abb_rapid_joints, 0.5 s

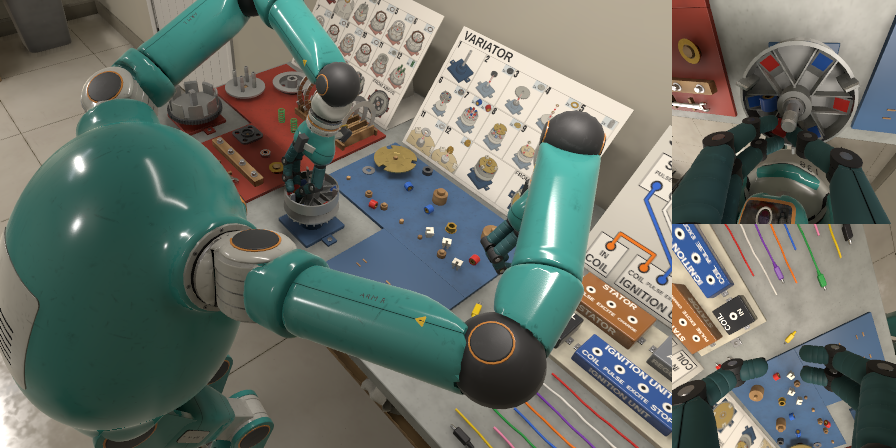R joints 101 99 -54 103 -72 105 56, 448 -401 1030, 0 0 -100, -92 40 -1, 29, tips 0 -24 129, 12 22 131, -12 23 131. L joints 137 40 -86 112 -53 86 6, 307 3 965, -24 17 -96, -1 -99 -17, 3, tips 0 10 146, 12 -14 147, -12 -7 146. Torso joints 396. Base. Camera -118 -645 1644, 44 55 -71, 80 -60 4
T_ROB_R: MoveAbsJ [101.2,99.4,-54.2,102.8,-72.5,104.8,55.8], vmax, fine, tool0;
T_ROB_R: g_MoveTo 29.4;
T_ROB_R: Set_thumb [0.0,-23.9,129.4];
T_ROB_R: Set_index [11.5,22.2,130.7];
T_ROB_R: Set_middle [-11.5,23.0,131.1];
T_ROB_L: MoveAbsJ [136.7,39.8,-86.4,111.6,-52.8,86.1,6.0], vmax, fine, tool0;
T_ROB_L: g_MoveTo 3.4;
T_ROB_L: Set_thumb [0.0,10.1,145.8];
T_ROB_L: Set_index [11.5,-14.1,147.4];
T_ROB_L: Set_middle [-11.5,-6.6,145.7];
Set_torso [395.7];
Set_base [0.0,0.0,0.0];

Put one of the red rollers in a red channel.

T_ROB_R: g_MoveTo 29.7;
T_ROB_R: Set_thumb [0.0,-24.4,129.5];
T_ROB_R: Set_index [11.5,22.3,130.6];
T_ROB_R: Set_middle [-11.5,23.1,131.1];
T_ROB_L: MoveAbsJ [136.7,39.5,-86.7,111.5,-52.9,86.0,6.7], vmax, fine, tool0;
T_ROB_L: g_MoveTo 0.0;
T_ROB_L: Set_thumb [0.0,9.2,145.3];
T_ROB_L: Set_index [11.5,-11.6,146.9];
T_ROB_L: Set_middle [-11.5,-5.8,145.3];
Set_base [-0.1,0.1,0.0];
